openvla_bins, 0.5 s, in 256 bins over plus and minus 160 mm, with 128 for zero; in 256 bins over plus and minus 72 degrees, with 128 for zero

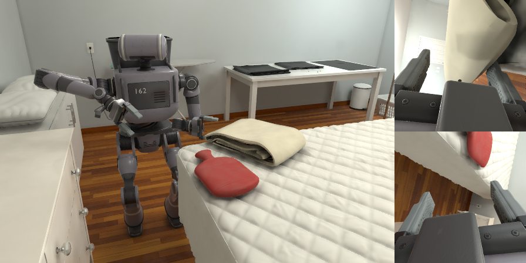R -273 -29 1276, 75 64 -18, 45 -69 -56, 94. L 94 -13 1523, 96 12 -27, -2 93 36, 94. Camera 1418, -1 -93 -38

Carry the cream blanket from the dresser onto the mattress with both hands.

128 128 128 128 128 128 255 116 125 131 137 118 155 254
